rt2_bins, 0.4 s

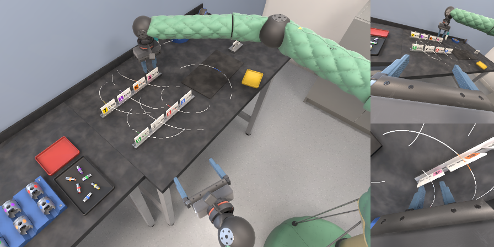R 962 -622 61, 2 -2 -100, 74 67 0, 38. L 691 -96 156, 56 -80 -21, -81 -59 8, 110. Camera 675 193 826, 9 -56 -82, -99 -14 -1

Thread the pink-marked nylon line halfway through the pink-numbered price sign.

0 119 134 141 111 111 146 167 128 128 128 128 128 128 0
